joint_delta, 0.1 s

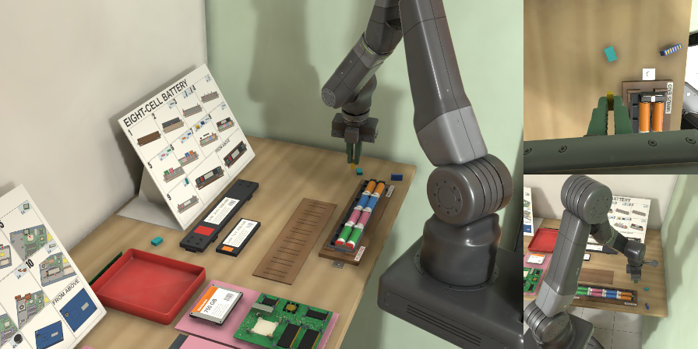R joints 19 38 103 -12 34 61, 451 -231 79, 5 -14 -99, -95 -32 0, 8. Torso joints 456. Base. Camera -291 1043 842, 56 -67 -49, -77 -64 -1

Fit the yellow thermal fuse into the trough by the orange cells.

R494477574487458542493
